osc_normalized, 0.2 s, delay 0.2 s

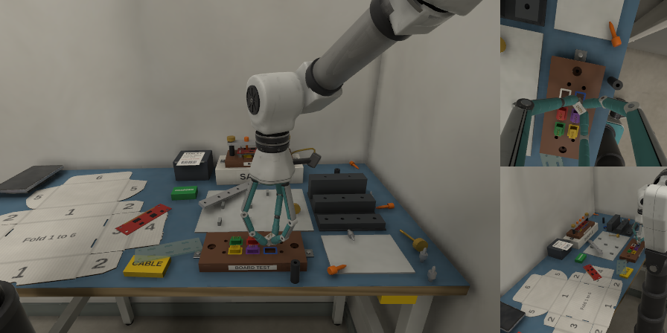R 253 -419 59, 1 0 -100, -97 25 -1, 13, tips 0 -17 199, 4 3 196, -14 9 200. Base. Camera -220 -435 435, 91 11 -41, 10 -99 -4

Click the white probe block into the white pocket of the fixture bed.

[0.041, 0.009, -0.006, 0.012, -0.013, -0.231, 1.00, 0.000, 0.000, 0.000, -0.006, -0.003, -0.005, 0.000, 0.000, 0.000, 0.000, 0.000, 0.000]
